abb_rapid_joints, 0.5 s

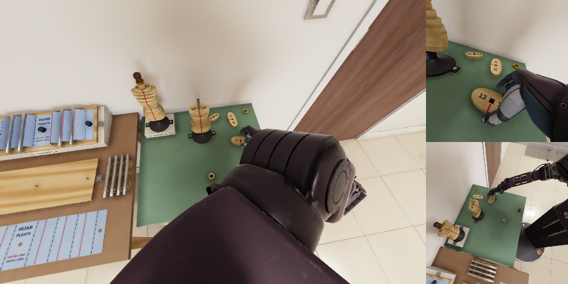R joints -37 29 24 88 47 -22 30, 260 -455 25, 33 27 -91, 64 -77 0, 41, tips 13 2 105, 13 76 105, 5 36 62, -9 34 55, -18 33 50. Torso joints 766. Base. Head -49 61. Camera 92 -53 730, 32 -37 -87, -76 -65 0
MoveAbsJ [-36.9,29.1,24.0,87.8,47.2,-22.0,30.1], vmax, fine, tool0;
g_MoveTo 41.3;
Set_thumb [12.9,2.4,104.6];
Set_index [13.0,76.3,105.3];
Set_middle [5.5,36.3,62.1];
Set_ring [-8.6,33.7,55.5];
Set_little [-18.3,32.6,49.9];
Set_torso [766.1];
Set_base [0.0,0.0,0.0];
Set_head [-49.2,60.6];

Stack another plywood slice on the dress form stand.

MoveAbsJ [-35.8,29.6,22.0,84.8,48.5,-19.6,28.9], vmax, fine, tool0;
g_MoveTo 31.5;
Set_thumb [12.8,7.5,104.6];
Set_index [13.0,70.1,105.3];
Set_middle [4.5,36.4,62.1];
Set_ring [-8.5,33.7,55.2];
Set_little [-17.8,33.2,49.5];
Set_base [-0.2,-0.1,0.0];
Set_head [-49.1,60.6];
